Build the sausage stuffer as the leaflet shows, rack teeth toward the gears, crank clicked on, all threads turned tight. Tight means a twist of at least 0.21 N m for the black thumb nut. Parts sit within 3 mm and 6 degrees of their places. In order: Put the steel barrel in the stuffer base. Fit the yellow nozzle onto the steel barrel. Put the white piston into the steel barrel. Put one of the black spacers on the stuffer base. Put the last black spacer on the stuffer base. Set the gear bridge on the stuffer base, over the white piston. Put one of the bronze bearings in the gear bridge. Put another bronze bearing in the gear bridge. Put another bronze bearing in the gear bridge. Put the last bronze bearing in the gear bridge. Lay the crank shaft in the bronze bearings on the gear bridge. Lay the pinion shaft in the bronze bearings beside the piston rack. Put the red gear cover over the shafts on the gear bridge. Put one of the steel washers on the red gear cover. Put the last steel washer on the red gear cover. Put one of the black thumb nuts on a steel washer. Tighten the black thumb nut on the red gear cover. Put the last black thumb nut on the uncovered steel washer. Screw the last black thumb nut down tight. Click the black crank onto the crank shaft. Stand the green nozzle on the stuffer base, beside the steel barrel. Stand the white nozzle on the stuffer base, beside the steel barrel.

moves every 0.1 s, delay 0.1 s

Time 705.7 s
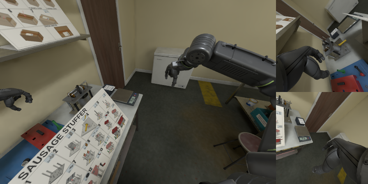C540 R539569353499600500477500597038t513505605i513574605m506536562r491534555l482533550e608545294 L366584327479598507492506400034t513484604i520438605m505438605r492466556l482467550e370549226 E487540

R500525498e500525501 L501525498e500525501
R500530498e500527500 L500530498e500526501
R501531499e500528500 L500531499e500527501
R501531499e500529500 L500531499e500528501
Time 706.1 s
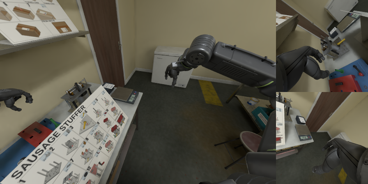C540 R539569353499600500477500597038t513505605i513574605m506536562r491534555l482533550e608546294 L366585326479598507492506400034t513484604i520438605m505438605r492466556l482467550e369550226 E487540

R501529499e499529501 L501529499e500529502
R501528499e499529501 L501528499e500529501
R500528499e499529501 L501528499e500529501
R500528499e499529501 L501528499e500529501
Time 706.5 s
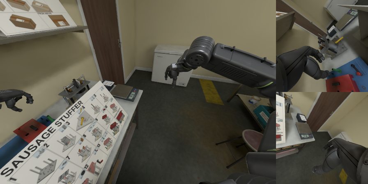C540 R539570353499600500477500597038t513505605i513574605m506536562r491534555l482533550e609546294 L366585326479598507492506400034t513484604i520438605m505438605r492466556l482467550e369550226 E487540

R500529498e499529501 L501528499e500529501
R501529499e500529501 L501528499e500529501
R501526499e500526501 L500525499e500526501
R501522499e499523501 L500522499e500523501
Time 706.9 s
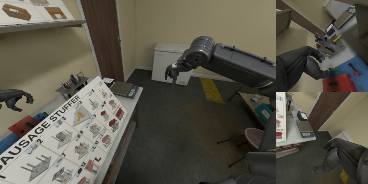C540 R539570353499600500477500597038t513505605i513574605m506536562r491534555l482533550e609546294 L366585327479598507492506400034t513484604i520438605m505438605r492466556l482467550e369550226 E487540

R501522499e499523501 L500523499e500523501
R501523498e499524501 L501523499e500523501
R500521499e499523501 L501521499e500522501
R500523499e499524501 L501523499e500523501
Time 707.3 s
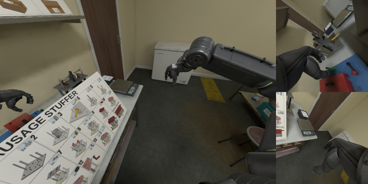C540 R539570353499600500477500597038t513505605i513574605m506536562r491534555l482533550e609546294 L366586327479598507492506400034t513484604i520438605m505438605r492466556l482467550e369550226 E487540

R500523499e499524501 L501523499e500524501
R501524499e499525500 L501524499e500525501
R501526499e500527500 L500525499e500527501
R501526499e499527501 L500525499e500527501
